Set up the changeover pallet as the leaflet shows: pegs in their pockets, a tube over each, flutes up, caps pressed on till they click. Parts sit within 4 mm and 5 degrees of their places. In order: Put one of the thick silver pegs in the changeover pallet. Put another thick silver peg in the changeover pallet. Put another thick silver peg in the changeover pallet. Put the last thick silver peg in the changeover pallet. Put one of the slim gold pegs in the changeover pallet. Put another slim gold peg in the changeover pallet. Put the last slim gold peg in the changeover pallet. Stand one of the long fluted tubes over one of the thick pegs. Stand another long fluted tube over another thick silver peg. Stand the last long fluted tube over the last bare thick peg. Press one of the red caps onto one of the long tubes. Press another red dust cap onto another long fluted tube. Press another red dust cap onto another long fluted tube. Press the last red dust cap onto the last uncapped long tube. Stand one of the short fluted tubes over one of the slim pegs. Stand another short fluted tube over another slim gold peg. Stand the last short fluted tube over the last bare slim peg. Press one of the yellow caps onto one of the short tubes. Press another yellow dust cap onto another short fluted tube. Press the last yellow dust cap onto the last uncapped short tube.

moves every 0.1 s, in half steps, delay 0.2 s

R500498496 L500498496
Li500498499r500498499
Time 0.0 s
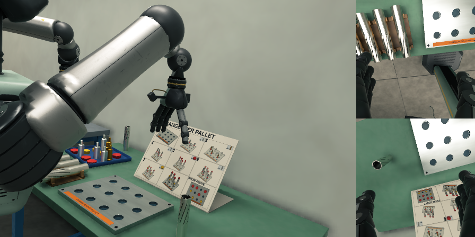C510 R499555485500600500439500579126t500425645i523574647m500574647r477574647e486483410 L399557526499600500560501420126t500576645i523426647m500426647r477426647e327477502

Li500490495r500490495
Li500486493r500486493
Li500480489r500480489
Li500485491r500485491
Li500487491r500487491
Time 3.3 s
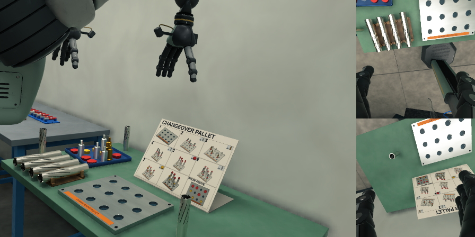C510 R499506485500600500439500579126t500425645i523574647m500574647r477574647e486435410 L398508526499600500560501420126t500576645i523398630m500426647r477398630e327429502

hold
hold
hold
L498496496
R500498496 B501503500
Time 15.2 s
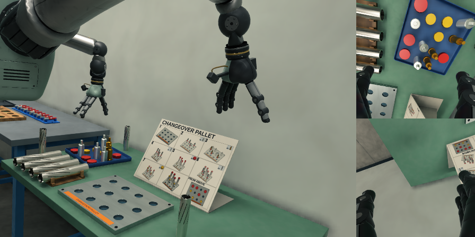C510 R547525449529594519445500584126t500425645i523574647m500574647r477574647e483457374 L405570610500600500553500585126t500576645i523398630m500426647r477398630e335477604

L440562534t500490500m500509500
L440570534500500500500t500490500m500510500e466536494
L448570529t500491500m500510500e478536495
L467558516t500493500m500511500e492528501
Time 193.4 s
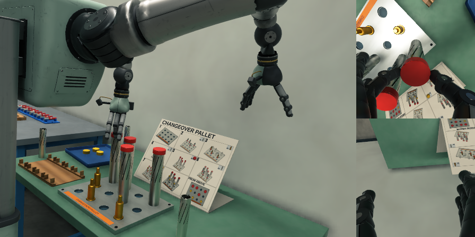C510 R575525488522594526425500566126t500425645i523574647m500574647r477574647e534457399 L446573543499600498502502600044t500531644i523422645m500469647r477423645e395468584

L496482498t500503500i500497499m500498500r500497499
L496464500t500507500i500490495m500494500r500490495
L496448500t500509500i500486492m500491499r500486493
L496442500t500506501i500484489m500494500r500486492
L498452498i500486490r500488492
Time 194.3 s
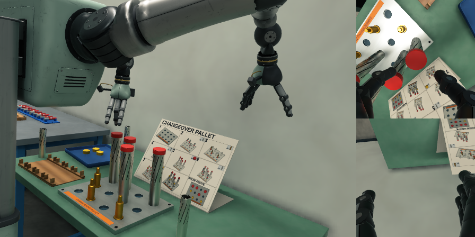C510 R575525488522594526425500566126t500425645i523574647m500574647r477574647e534457399 L446559543499600498502502600060t500539645i523400632m500461647r477402633e391459583

hold
B500499500
B496494500
B489484500
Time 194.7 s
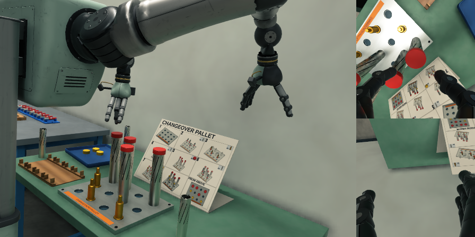C510 R575525488522594526425500566126t500425645i523574647m500574647r477574647e534457399 L446559543499600498502502600060t500539645i523398629m500462647r477398630e391459583

B481473500
B475463500
B470456500
B467450500
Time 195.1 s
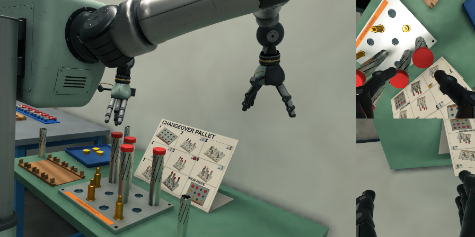C510 R576525480523594526425500566126t500425645i523574647m500574647r477574647e537458386 L448559534499600497502503600060t500539645i523398629m500462647r477398630e394459570

B466449500
B468452500
B470456500
B474462500
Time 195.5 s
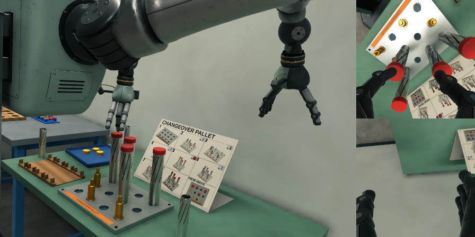C510 R584525452522594526425499566126t500425645i523574647m500574647r477574647e544457361 L455558507499600498502502600060t500539645i523398629m500462647r477398630e401459545

B480471500
B487481500
B495492500
hold
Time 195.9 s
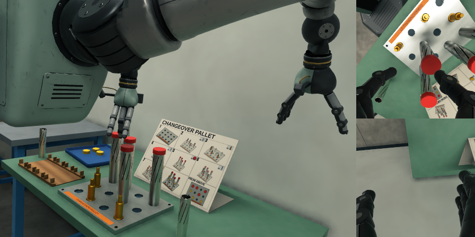C510 R589525434522594526425499566126t500425645i523574647m500574647r477574647e548457346 L460559489499600498502502600060t500539645i523398629m500462647r477398630e405459529

hold
hold
L497496492
hold
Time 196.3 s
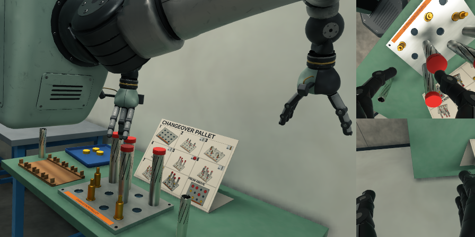C510 R589525435522594526425500566126t500425645i523574647m500574647r477574647e548457346 L460559490499600498502502600060t500539645i523398629m500462647r477398630e405459529

hold
hold
hold
hold
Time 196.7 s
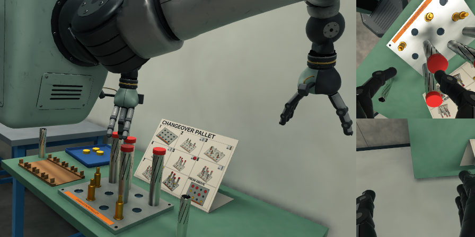C510 R589525433522594526425499566126t500425645i523574647m500574647r477574647e548457345 L460558488499600498502502600060t500539645i523398629m500462647r477398630e405459529

L511504491
L529510478t500499500m500501500
L550516467t500497500i500501501m500505500
L567522457t500499500i500499500m500501500
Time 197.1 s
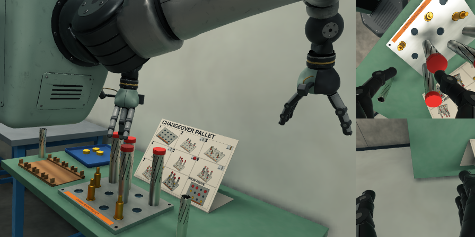C510 R589525434522594526425500566126t500425645i523574647m500574647r477574647e548457345 L462560488499600498502502600060t500539645i523398629m500462647r477398630e410460528

L575528453502500498500t500497500i500500501m500504500
L577530453t500492499i500504504m500511498r500505504e589518456
L577528453t500499500i500501500m500501500r500499499
L575528451t500495500i500501500m500506499r500501501
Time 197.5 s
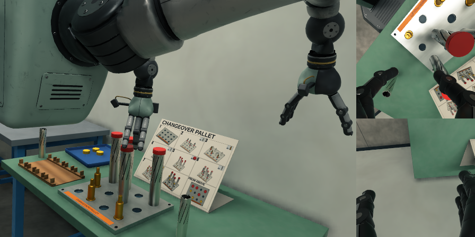C510 R589525434522594526425500566126t500425645i523574647m500574647r477574647e548457345 L477565479499600499502501600054t500537645i523397629m500466647r477398630e428464520

L577528449t500501501i500497497m500496501r500497498
L579528451502500498500t500500501i500498498m500498500
L579528451
L575528453t500499500m500500501e562524432
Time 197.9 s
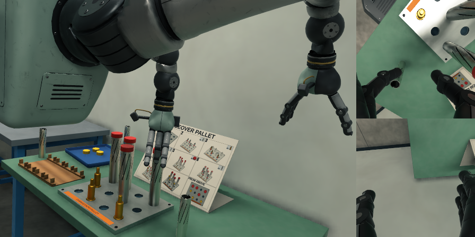C510 R589525434522594526425500566126t500425645i523574647m500574647r477574647e548457345 L495572468499600499502501600047t500534645i523402633m500469646r477398630e446470508

L567532457i500498498
L556538464502502496500m500501500
L531538480
L510532493500500498500
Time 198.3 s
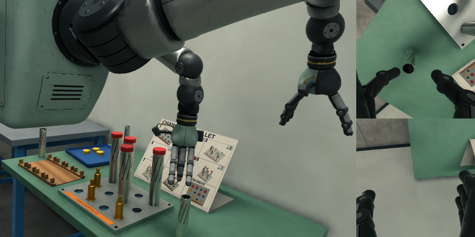C510 R589525434522594526425500566126t500425645i523574647m500574647r477574647e548457345 L512579458499600500502500600048t500534645i523403634m500468647r477397629e458477493

L498518500
hold
hold
hold
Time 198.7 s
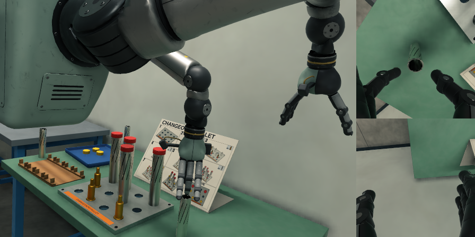C510 R589525434522594526425500566126t500425645i523574647m500574647r477574647e548457345 L515585456500600500502500600047t500534645i523404635m500469646r477397629e459480491

hold
hold
L498512500
L500526500
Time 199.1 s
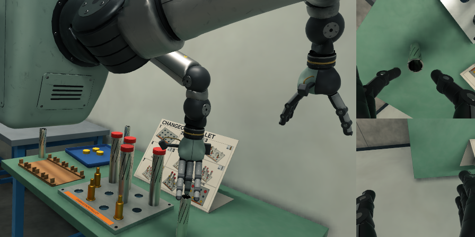C510 R589525434522594526425500566126t500425645i523574647m500574647r477574647e548457345 L515585456500600500502500600047t500534645i523404635m500469646r477397629e459480492

L498534500
L498536500
L498532498
L496524498t500498500i500493494m500501500
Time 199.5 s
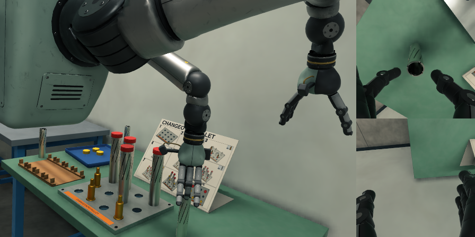C510 R589525434522594526425500566126t500425645i523574647m500574647r477574647e548457345 L515591457500600500502500600047t500534645i523404635m500469646r477397629e460485490

L496512500t500494500m500505500
L496504500t500491500m500508500
Lt500489500i500497497m500511500
Lm500508500
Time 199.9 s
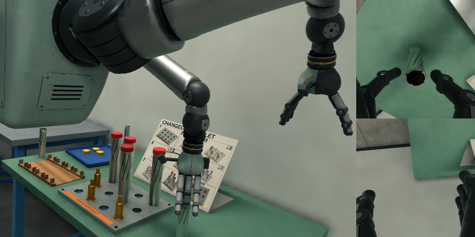C510 R589525434522594526425500566126t500425645i523574647m500574647r477574647e548457345 L515596456500600500502500600042t500531645i523400631m500471646r477397629e460487490

Lt500492498i500500499m500511497r500501501
Lt500483493i500501501m500526489r500504503
Lt500473487i500503503m500539478r500506505
Lt500472486i500505504m500541476r500506505
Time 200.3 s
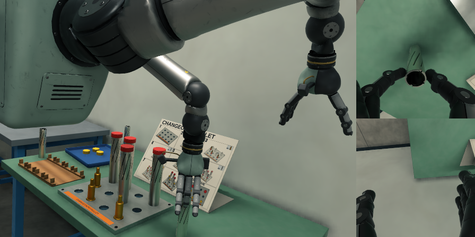C510 R589525434522594526425500566126t500425645i523574647m500574647r477574647e548457345 L515596456500600500502500600028t500524645i523401633m500478646r477398629e460487490

Lt500471486i500506505m500542476r500506505
Lt500472487i500506504r500506505
Li500505503r500507505
L496494498i500503502r500506504
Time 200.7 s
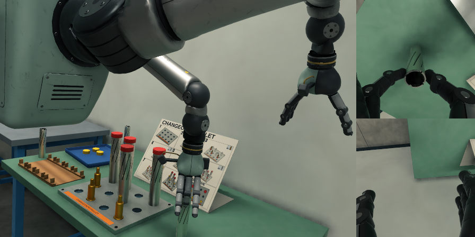C510 R589525434522594526425500566126t500425645i523574647m500574647r477574647e548457345 L515596456500600500502500600025t500521644i523406637m500479646r477405636e460487490

hold
Lr500504502
Lr500504502
Lr500504502
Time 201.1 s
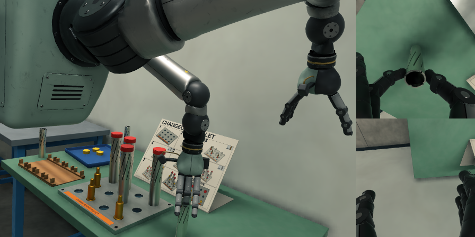C510 R589525434522594526425500566126t500425645i523574647m500574647r477574647e548457345 L515596456500600500502500600025t500521644i523414642m500479646r477412640e460487490

L496488500r500505502
L492470501
L480456505r500505502
L463450512e480460529
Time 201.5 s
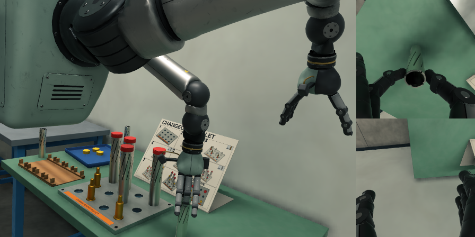C510 R589525434522594526425500566126t500425645i523574647m500574647r477574647e548457345 L515594456500600500502500600025t500521644i523414642m500479646r477418643e460485491

L443448518
L425450523
L418456527
L416458528
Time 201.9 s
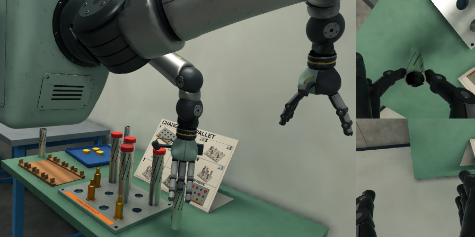C510 R589525434522594526425500566126t500425645i523574647m500574647r477574647e548457345 L506584459500600500502500600025t500521644i523414642m500479646r477421644e453477501

L416458528
L415458526e443464546
L415458526e440464540
L414458528e435468540
